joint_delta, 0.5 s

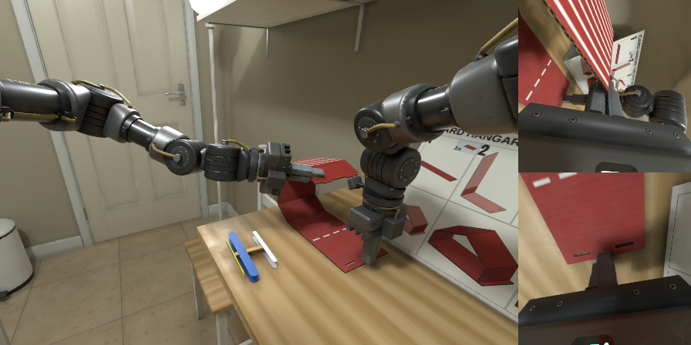R joints 94 1 -118 60 -66 17 86, 618 -84 15, 1 1 -100, 91 -41 0, 0. L joints 77 38 -108 105 18 -17 -32, 633 54 158, 64 -75 -15, -14 -31 94, 2. Torso joints 681. Camera 139 -163 374, 74 56 -37, 61 -79 1

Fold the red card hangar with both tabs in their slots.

R490494492485504504493501 L533434448518443358347498 T499
